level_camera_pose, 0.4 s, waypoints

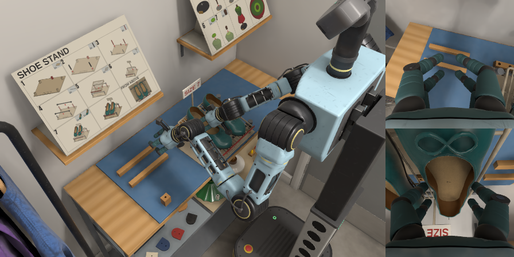R 21 1097 997, -49 76 43, -67 -2 -74, 76, tips 19 -46 131, 19 46 131, -19 45 131, -19 -46 131. L -163 1042 844, -63 71 33, 47 0 88, 21, tips 19 18 130, 19 -19 131, -19 -18 131, -19 19 131. Base. Camera 1253, -2 75 66, 100 2 0
R505774499451576543433498426076t500500500i500500500m500500500r500500500 L459761461437571533547500588021t500500500i500500500m500500500r500500500 B500500500

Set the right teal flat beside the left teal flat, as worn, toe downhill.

R508763498451576543433498426075m500502500 Li500499500 B499500500
